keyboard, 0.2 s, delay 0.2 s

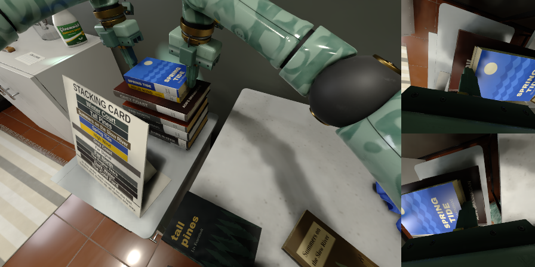R -26 267 392, -13 99 8, 89 16 -42, 0. L -202 271 471, 14 99 -6, 90 -15 -41, 0. Base. Head 9 52. Camera 1187, 0 78 62, 100 0 0

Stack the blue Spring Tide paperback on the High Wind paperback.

R> d5 r1 l1 L> a7 r3 w2 i1 j1
